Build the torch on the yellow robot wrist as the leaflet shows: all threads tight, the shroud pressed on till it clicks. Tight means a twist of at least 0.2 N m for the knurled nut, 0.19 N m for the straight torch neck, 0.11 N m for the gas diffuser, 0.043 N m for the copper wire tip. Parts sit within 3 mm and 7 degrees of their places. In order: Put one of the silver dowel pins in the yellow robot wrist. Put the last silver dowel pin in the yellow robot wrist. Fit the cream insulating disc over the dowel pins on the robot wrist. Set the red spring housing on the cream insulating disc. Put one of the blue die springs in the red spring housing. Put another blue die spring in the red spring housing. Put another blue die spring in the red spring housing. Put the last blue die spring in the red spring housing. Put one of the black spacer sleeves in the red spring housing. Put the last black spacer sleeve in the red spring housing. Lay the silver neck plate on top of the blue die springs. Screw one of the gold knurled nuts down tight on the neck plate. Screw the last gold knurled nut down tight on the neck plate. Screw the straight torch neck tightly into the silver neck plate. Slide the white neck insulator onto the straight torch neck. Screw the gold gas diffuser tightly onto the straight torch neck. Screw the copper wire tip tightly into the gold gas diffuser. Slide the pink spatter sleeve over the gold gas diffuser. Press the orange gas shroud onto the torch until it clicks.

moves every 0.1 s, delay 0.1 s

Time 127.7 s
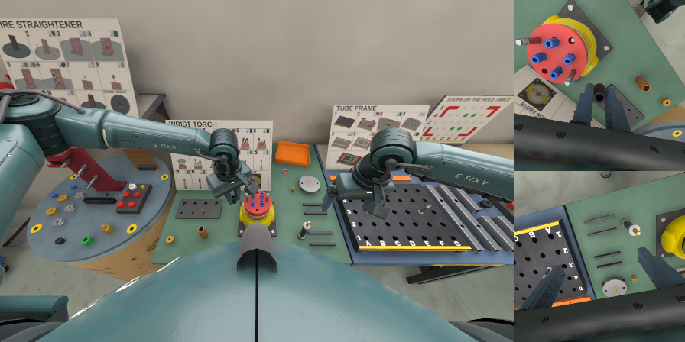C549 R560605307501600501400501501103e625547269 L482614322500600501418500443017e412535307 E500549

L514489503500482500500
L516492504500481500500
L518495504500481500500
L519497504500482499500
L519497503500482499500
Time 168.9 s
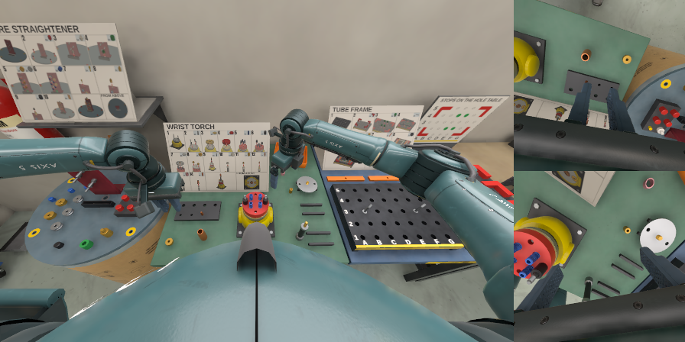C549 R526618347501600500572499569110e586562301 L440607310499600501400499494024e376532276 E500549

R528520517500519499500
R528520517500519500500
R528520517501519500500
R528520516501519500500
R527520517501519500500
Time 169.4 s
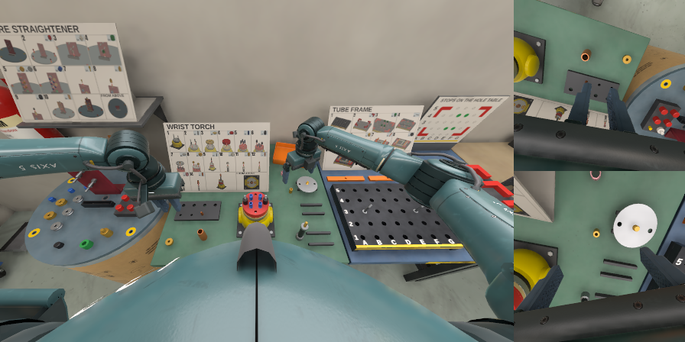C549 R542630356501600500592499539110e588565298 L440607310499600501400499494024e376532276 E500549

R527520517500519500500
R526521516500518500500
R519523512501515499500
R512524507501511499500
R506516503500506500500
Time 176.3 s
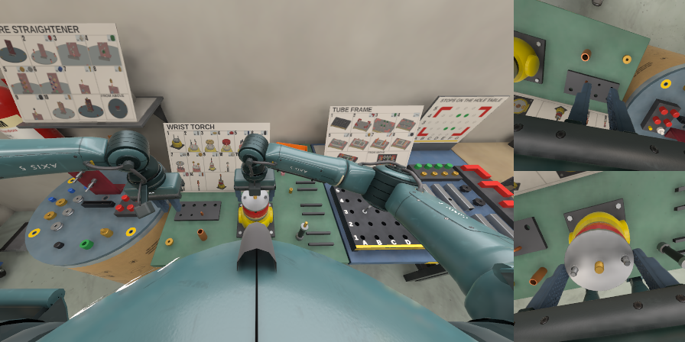C549 R498621325501600502600499500091e569572302 L440607310499600501400499494024e376532276 E500549

hold
hold
hold
hold
R500494500 L497506499500492500521
R500487500500499500500 L494512498500484500500
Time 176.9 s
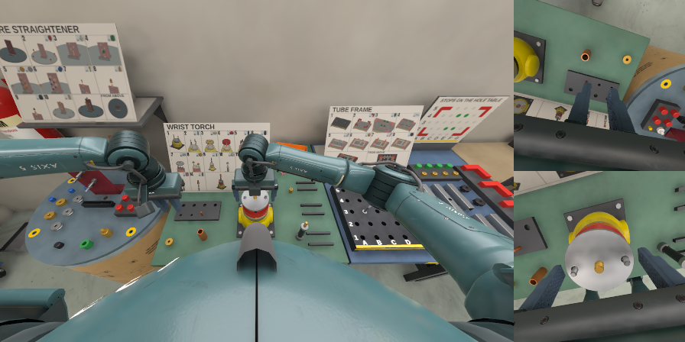C549 R498621325501600502600499500104e569572302 L440608310499600501400499493024e376532276 E500549

R502482499500496500500 L492514498500482500500
R505482498500492500500 L492514498500482500500
R512486497500487500500 L493514498500482500500
R519491495499484500500 L493514498500481500500
R524495493499482500500 L493513498500481500500
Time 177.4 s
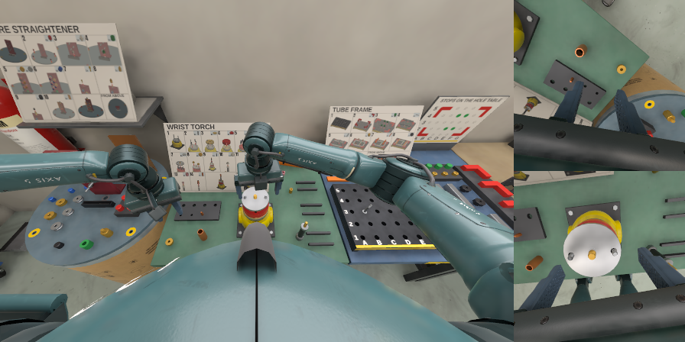C549 R502612324501600502599499516104e572568303 L436616309499600501409499459045e374536274 E500549

R526497493500481500500 L493514498500482500500
R527498493500481500500 L493514498500482500500
R527498492499482500500 L493514499500482500500
R527498492499482500500 L493513498500482500500
R527498492499482500500 L493513498501482500500
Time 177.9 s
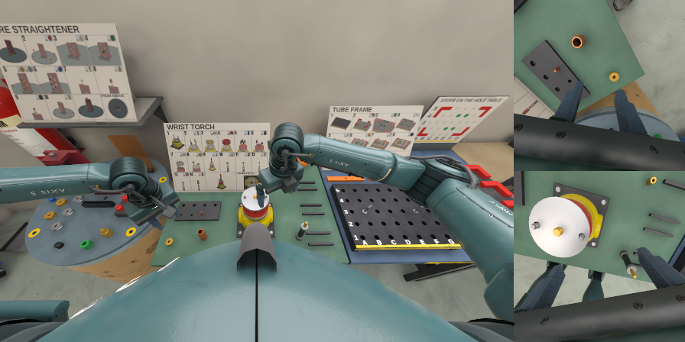C549 R517610320500600501587500549104e587565299 L431623308499600500429499430045e373539271 E500549

R527498492500482499500 L493514498501482500500
R527499493500481499500 L492514498500482500500
R527499493499481500500 L493514498500482499500e499503497
R527498492499482500500 L493514498500482500500e498502497
R527498492500482500500 L493513499500482500500e499503498
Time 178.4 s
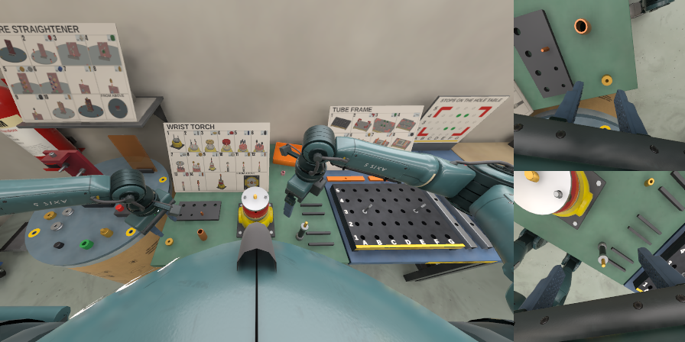C549 R532609316500600500564500577104e601561292 L427631307499600501458500409045e372542269 E500549

R527498492500482500500 L492513498500482500500
R528498493499482499500 L493513498500482500500
R527498493499481499500 L493514498500482500500
R527498492500481500500 L493514499500482500500
R527498492500482500500 L493514498500482500500
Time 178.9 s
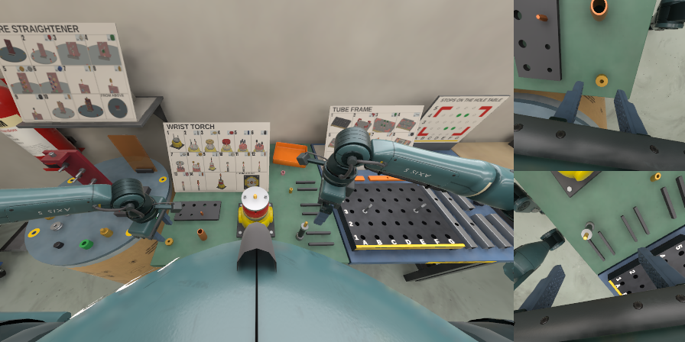C549 R547608311500600500533500594104e614556282 L423639305499600500491500400045e372544268 E500549

R527498493499482499500 L494514499501481500500
R525498494499483499500 L495515499501482500500
R516499496500490500500 L496517499500486500500
L497518499500490500500
L499512500500494500500
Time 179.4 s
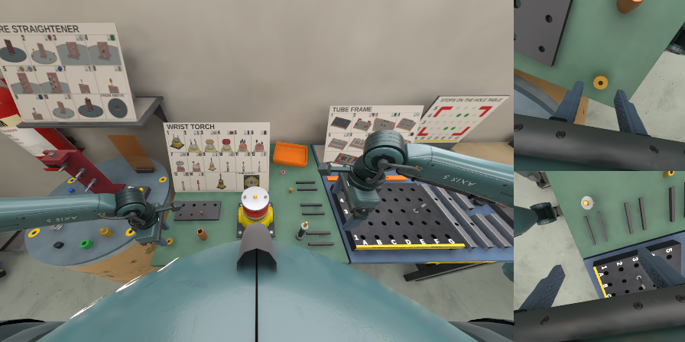C549 R559607308500600500507500600104e623551270 L420647305499600501523501403045e372547268 E500549

L500504500
R500500500500500500500 L500500500
hold
L500501500
L499507499
L499514498
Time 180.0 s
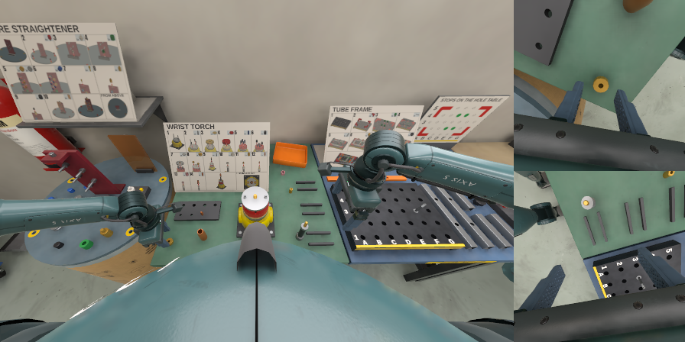C549 R558607308500600500507500600104e623551270 L420650305499600501526501403045e373549268 E500549

L499517498
L499517499e504505506
L500512499e504503506
L500507500
hold
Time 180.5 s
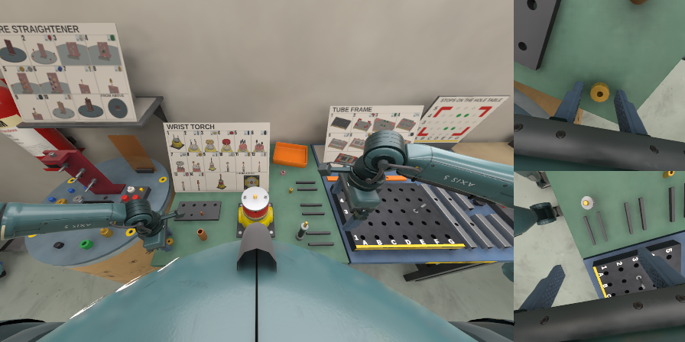C549 R558607308501600500507500600104e623551270 L420658304499600501526501403045e375552271 E500549

hold
hold
L500500500500500499460
L500500500500500499460
L500500500500500500460
L500500500500500500464
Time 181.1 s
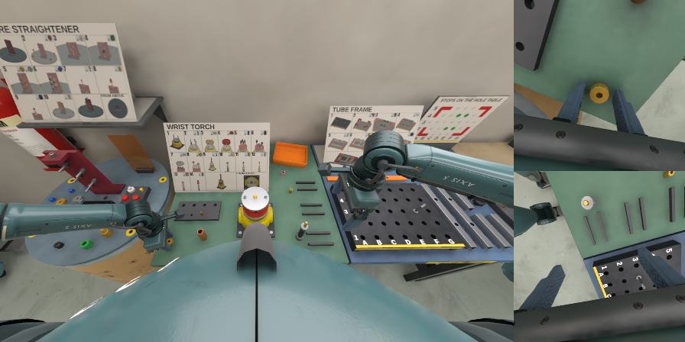C549 R558607308500600500507500600104e623551270 L420659304500600501526501403035e375552271 E500549

hold
hold
hold
hold
L501493501500497500500
L504487501500493500500
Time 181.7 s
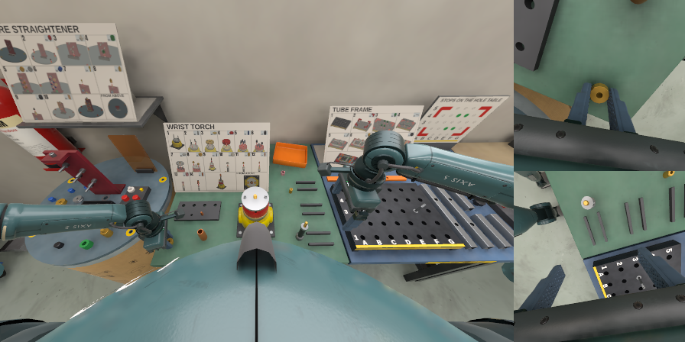C549 R558607308500600500507500600104e623551270 L420658304500600500526501404024e375552271 E500549

L511483503500489500500
L517482504500485501500
L523481506500482501500
L526482507500482500500
L527482507500482500500
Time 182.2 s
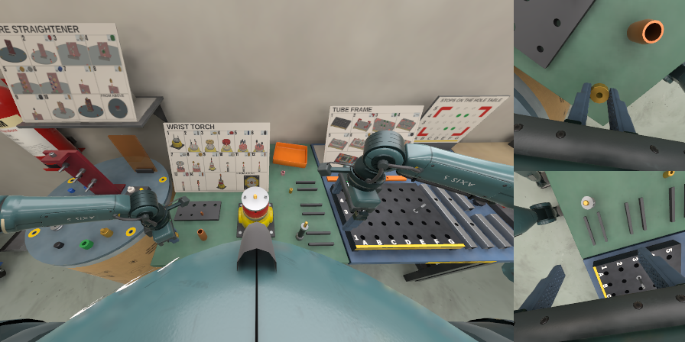C549 R558607308501600500507500600104e623551270 L429648306499600501551501414024e375551272 E500549

L527482507500481500500
L526482507500481500500
L527482507500481499500e511498517
L527482507500481500500e512498518
L527482507500481500500
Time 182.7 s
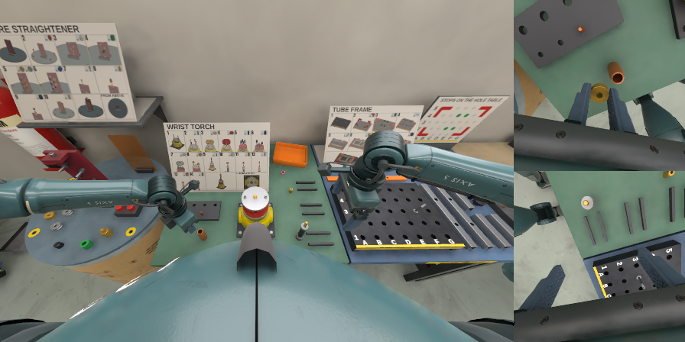C549 R558607308501600500507500600104e623551270 L444638310499600501579501438024e381552281 E500549

L527482507500481500500
L527482506500481500500
L527482507500482500500
L527482507500482500500
L527482508500481500500
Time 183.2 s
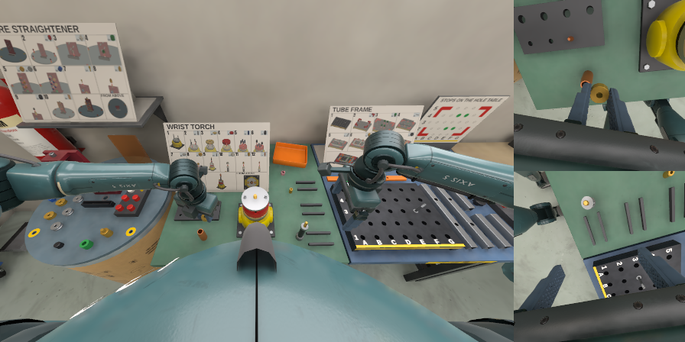C549 R558607308501600500507500600104e623551270 L459628314499600501595501470024e389553290 E500549

L527482508500481500500
L526482507500481500500
L527482507500481499500
L527482507500481499500
L527483507500481500500e525494516
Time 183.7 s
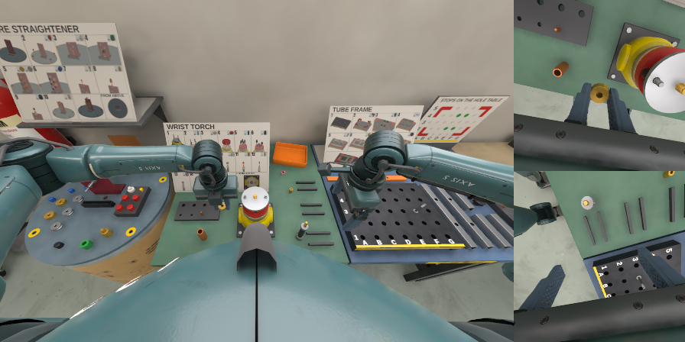C549 R558607308501600500507500600104e623551270 L474618318499600501600501507024e401553299 E500549

L528485508500481500500
L528487508500481500500
L529489508500481500500
L531493508501482500500
L532495508501482500500
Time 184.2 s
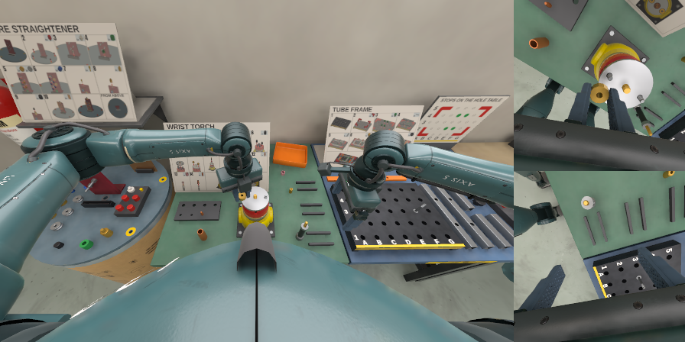C549 R558607308501600500507500600104e623551270 L490611322499600501591501543024e415551307 E500549

L532495508500481500500
L531495508500481500500
L529495508500483499500
L517497505501490499500
L505499501
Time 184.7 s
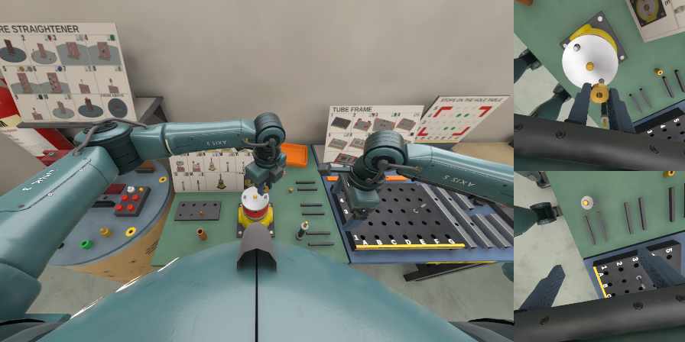C549 R558607308501600500507500600104e623551270 L506608326499600501571500570024e432552311 E500549

L500500500500500500500
hold
hold
L500509500
L500517499499500499500
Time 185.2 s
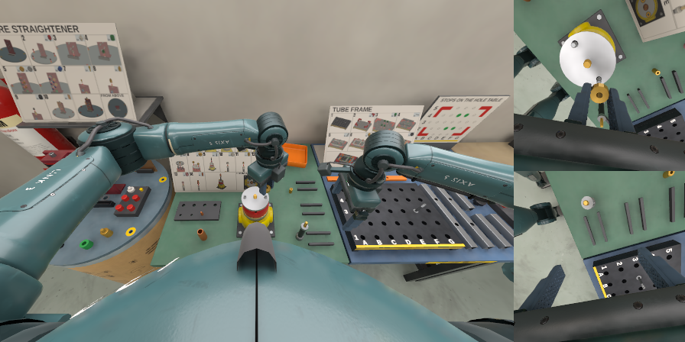C549 R558607308500600500507500600104e623551270 L507609326499600501571500571024e434552311 E500549

L500514500
L500507501
L500505500
L500504500
L500504500
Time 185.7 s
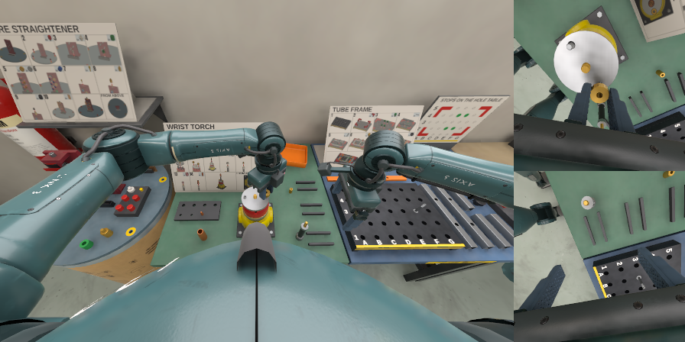C549 R558607308500600500507500600104e623551270 L507615326500600500571500571024e434555310 E500549

L500504500
L500505500
L500505500
L500504500
hold
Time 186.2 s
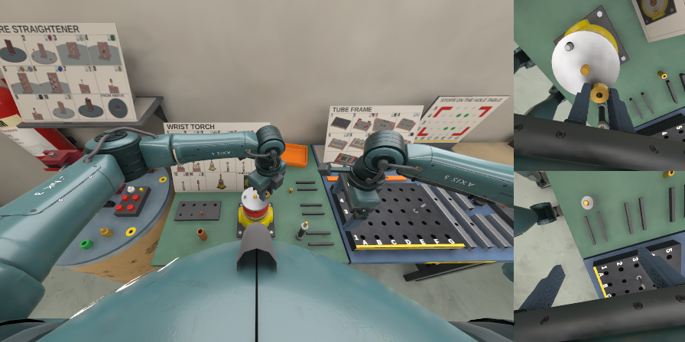C549 R558607308501600500507500600104e623551270 L507617326500600500571500571024e434556310 E500549

L500504500
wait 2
L500504500500521500500
L500504500500543500500
L500504500500551500500
L500504500500551500500
L500504500500551500500
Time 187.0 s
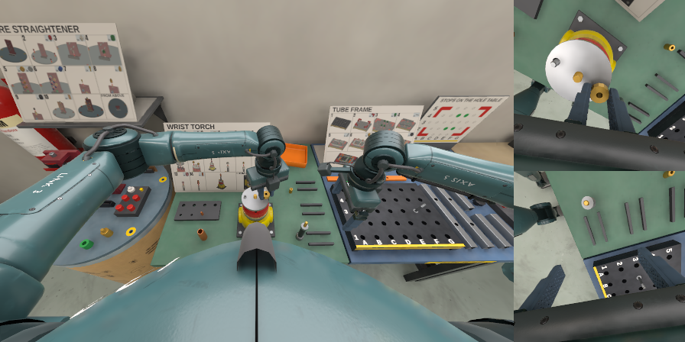C549 R558607308501600500507500600104e623551270 L507617326499600500596501527024e434554311 E500549

L501504500500552499500
L501504500500552499500
L501504500500552499500
L501504500500552499500
L501504500500551499500
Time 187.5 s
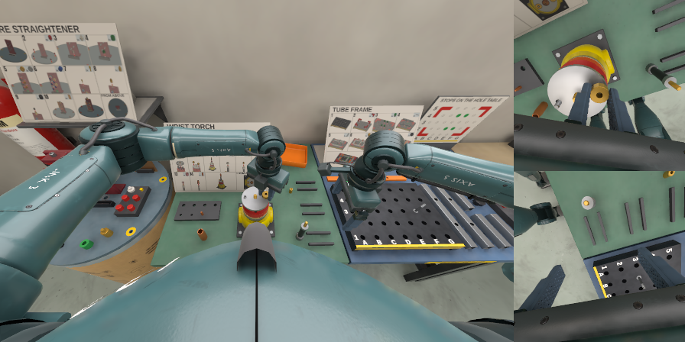C549 R558607308501600500507500600104e623551270 L507617327499600500576501435024e434551311 E500549

L501504500500551500500
L501504500500552500500
L501504500499552499500
L501504500499552499500
L501504500500552500500
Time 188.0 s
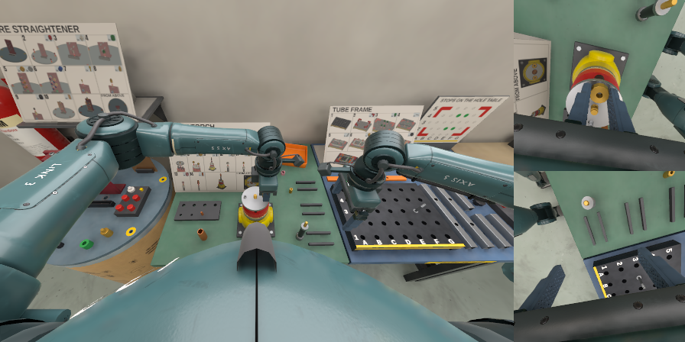C549 R558607308501600500507500600104e623551270 L507617327499600501489501401024e435548312 E500549

L501504499500552500500
L501504499499551499500
L501504499499551500500
L501504499500552500500
L501504499499552500500
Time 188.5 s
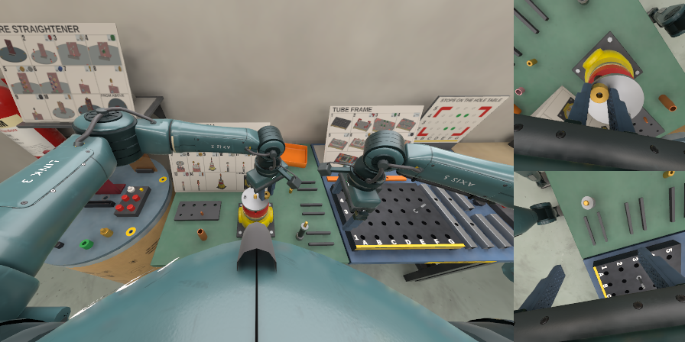C549 R558607308501600500507500600104e623551270 L507617327499600501412500453024e435546312 E500549

L501504499499552500500e503494501
L501504499499552499500
L501504499499552499500
L500504499500551500500
L500504499500551500500
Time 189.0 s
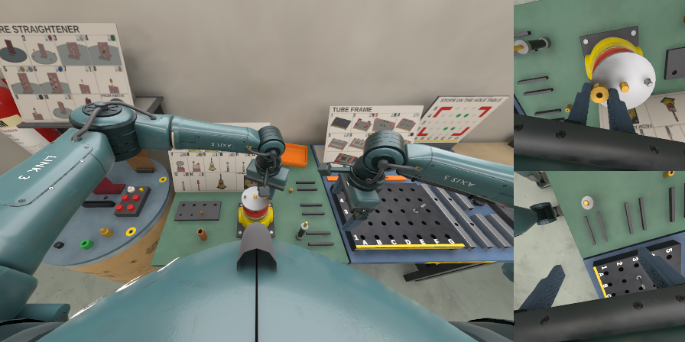C549 R558607308501600500507500600104e623551270 L507617327499600500412499547024e436543312 E500549

L500504499499548500500
L500504499499530500500
L500504499499511500500
hold
hold
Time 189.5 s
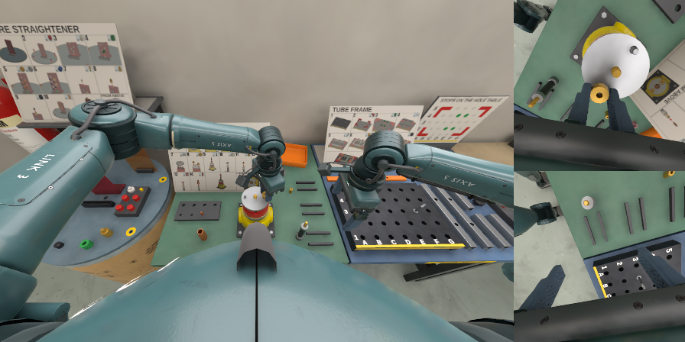C549 R558607308501600500507500600104e623551270 L507617327499600501459499591024e436542313 E500549

L500504499500500500510
L500504499500500500506
hold
hold
L500500500
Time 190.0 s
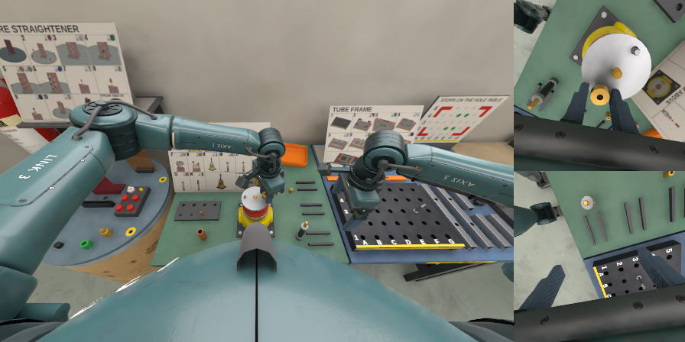C549 R558607308500600500507500600104e623551270 L507618326499600501459499591030e436543312 E500549

L500499500
L500497500499496500500
L499498501499478500500
L499499501500458500500
L500500500501450500500
L501500500500448500500
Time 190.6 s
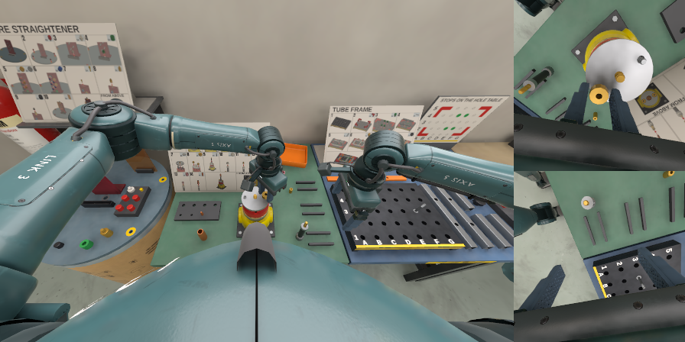C549 R558607308500600500507500600104e623551270 L507617326500600500431500572030e435543312 E500549

L500501500500448500500
L500501500500448501500
L500500500500449500500
L500499500500448500500
L500500500500448500500
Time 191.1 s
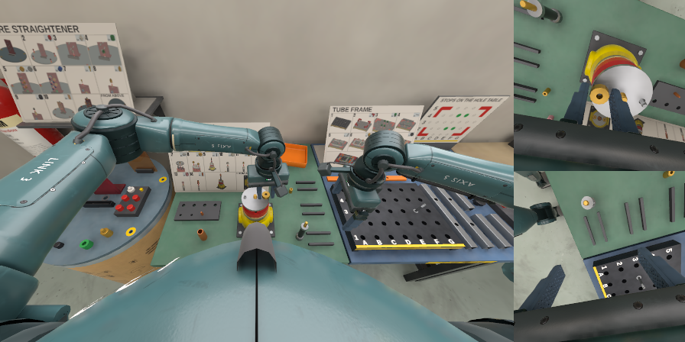C549 R558607308500600500507500600104e623551270 L507617326500600500402500482030e435545312 E500549

L500500500500448500500
L500500500500448500500
L500500500500448501500
L500500500500448501500
L500500500500449500500
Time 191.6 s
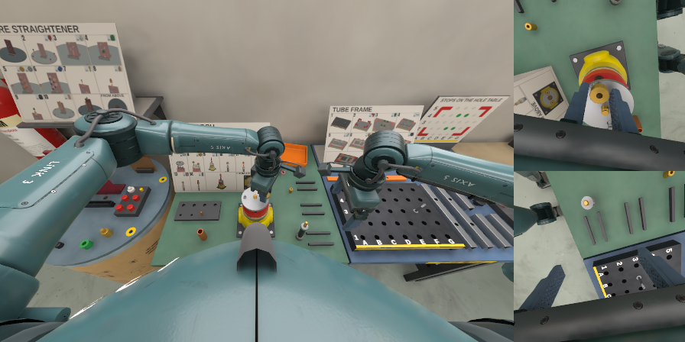C549 R558607308501600500507500600104e623551270 L507617326499600500462500407030e435547312 E500549

L500501500500448500500
L500500500500448500500
L500500500500448500500
L500500500500448501500
L500500500500448501500
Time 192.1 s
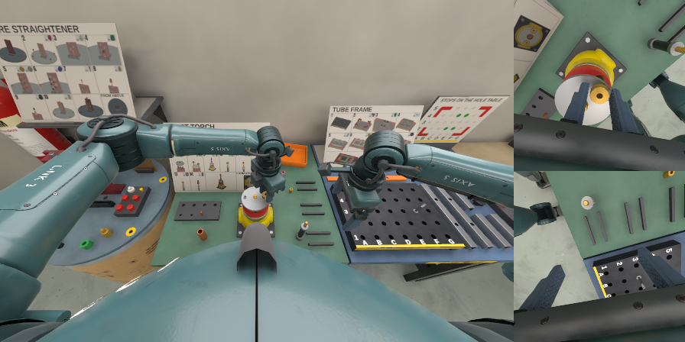C549 R558607308500600500507500600104e623551270 L507617326500600500557500418030e434550311 E500549

L500500500500449500500
L500500500500448500500
L500500500500448500500
L500500500500448501500
L500500500500448501500
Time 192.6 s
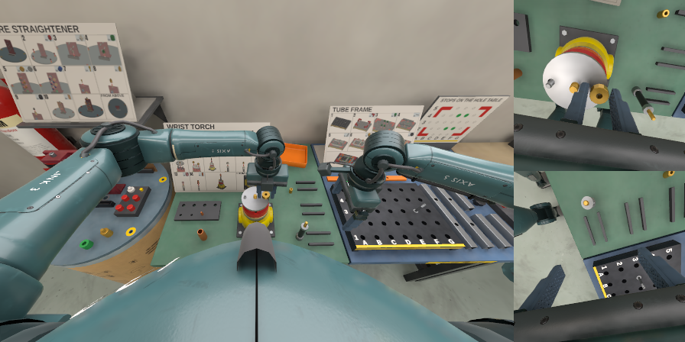C549 R558607308500600500507500600104e623551270 L507617326500600500600500503030e434553311 E500549

L500500500500448500500
L500501500500449500500
L500500500500448501500
L500500500500452501500
L500500500500471500500
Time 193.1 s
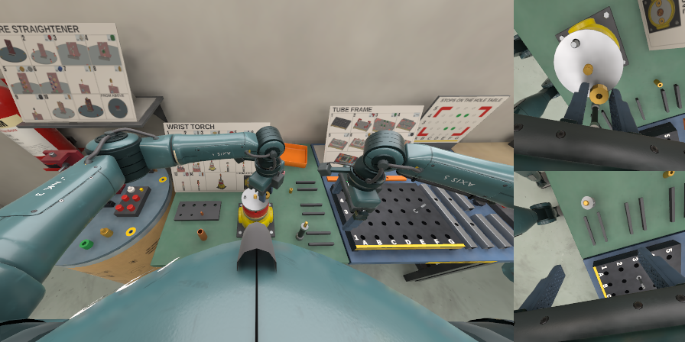C549 R558607308501600500507500600104e623551270 L507617326499600500552500585030e434557310 E500549

L500500500500490500500
L500500500500498500500
L500500500500500500470
hold
hold
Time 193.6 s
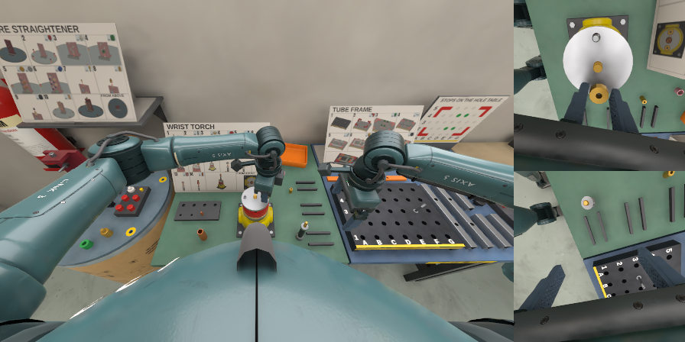C549 R558607308500600500507500600104e623551270 L507617326500600500528500596030e434558309 E500549

hold
L500500500500504500500
L500500500500522500500e500493502
L500500500500542500500
L500500500500551500500
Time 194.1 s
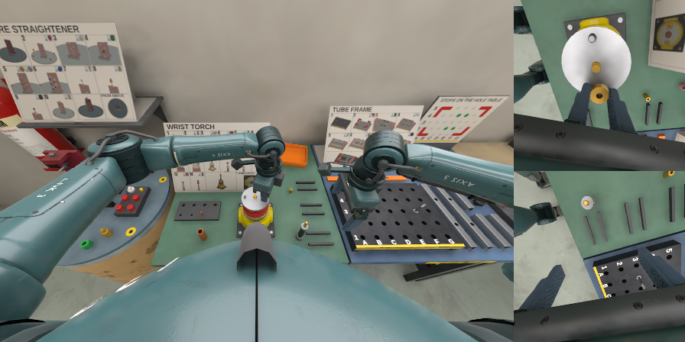C549 R558607308501600500507500600104e623551270 L507617326499600500541500591024e434557310 E500549

L500500500500552499500
L500501500500552499500
L500501500500552500500
L500501500500552500500
L500501500500553499500
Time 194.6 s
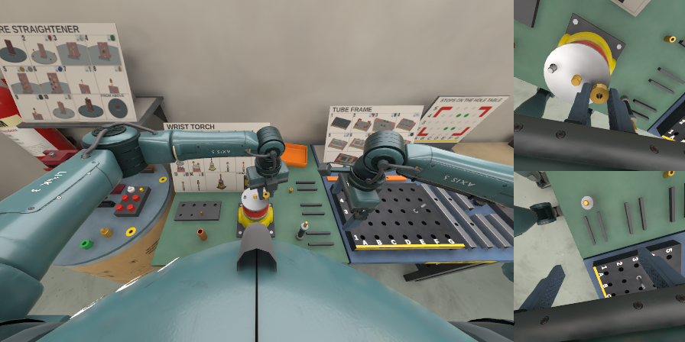C549 R558607308501600500507500600104e623551270 L507617326499600500599501516024e434553311 E500549

L500501500500553499500
L500501500500552500500
L500501500500552500500
L500501500500552499500
L500501500500553499500
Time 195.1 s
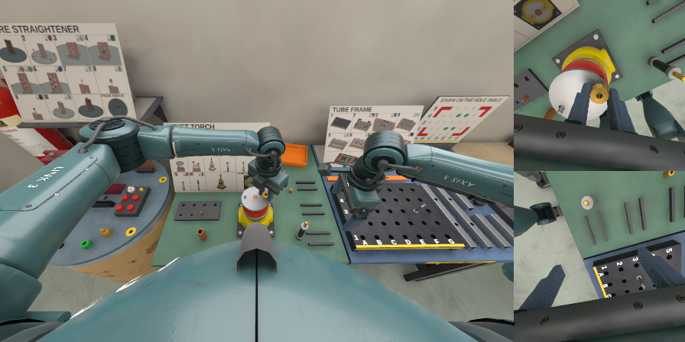C549 R558607308500600500507500600104e623551270 L507617326499600500566501425024e434550311 E500549

L500501500500553500500
L500501500500552500500
L500501500500552500500
L500501500500552500500
L500501500500552500500
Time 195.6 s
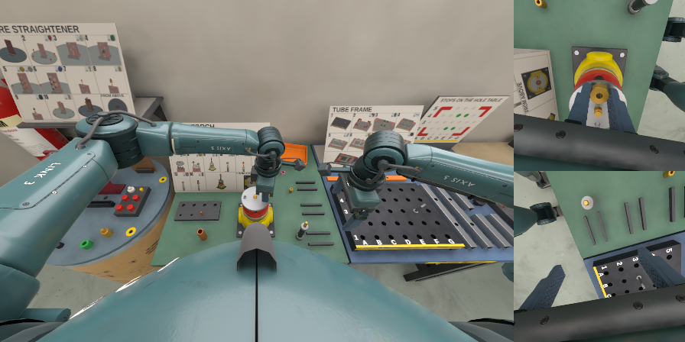C549 R558607308500600500507500600104e623551270 L507617326499600500472500404024e435547312 E500549

L500501500500553500500
L500501500499553499500
L500501500499552499500
L500501500500552500500
L500501500500552500500e502493501
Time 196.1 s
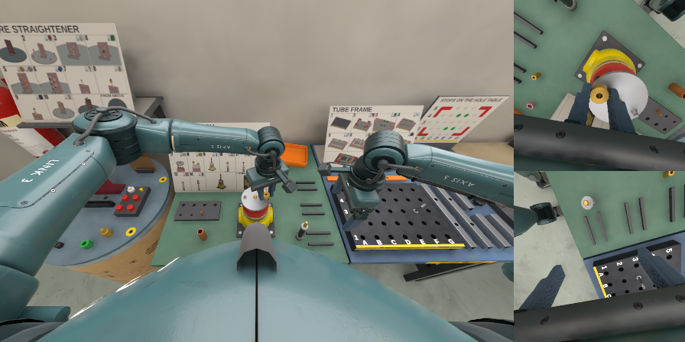C549 R558607308500600500507500600104e623551270 L507617326500600500404500472024e435546312 E500549

L500501500500552499500
L500501500500552499500
L500501500500552499500
L500501500500553499500
L500501500500549500500
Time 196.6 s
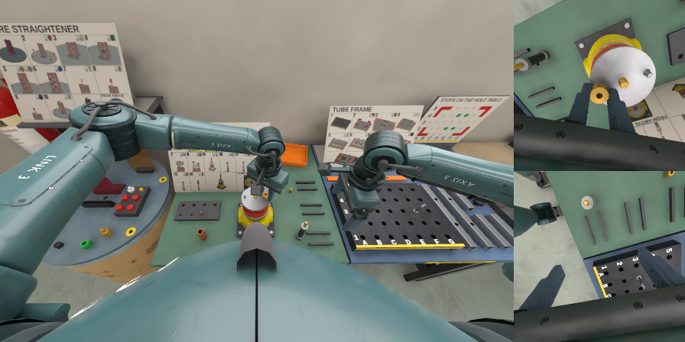C549 R558607308500600500507500600104e623551270 L507617327499600500424499565024e435543312 E500549

L500501500500530500500
hold
hold
L500501500499500500500
hold
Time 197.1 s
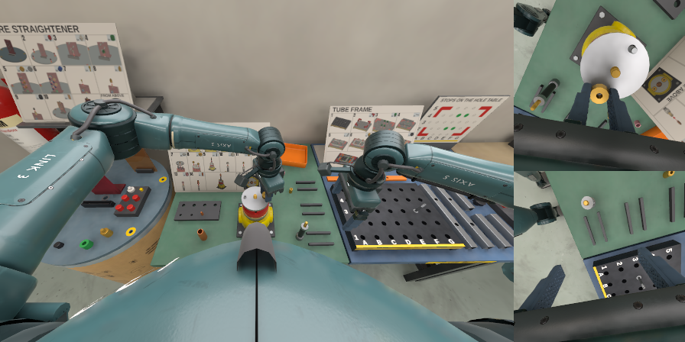C549 R558607308500600500507500600104e623551270 L507617327499600501462499593024e436542312 E500549

L500501500500500500500
hold
L500501500500499500510
L500501500500499500506
hold
hold
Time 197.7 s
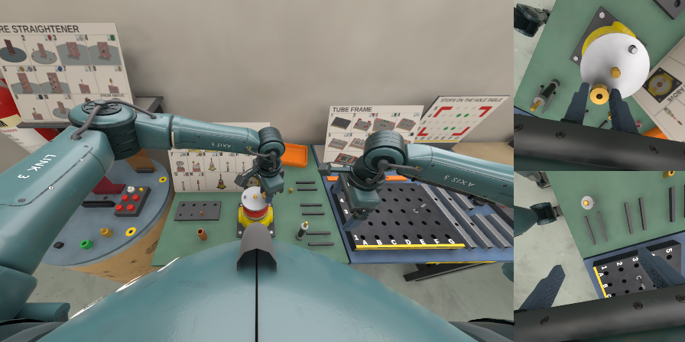C549 R558607308500600500507500600104e623551270 L507618326499600500463499593030e436543312 E500549

L500499500500496500500
L500499500500478500500
L500500500500458500500
L500500500500449500500
L500500500500448500500
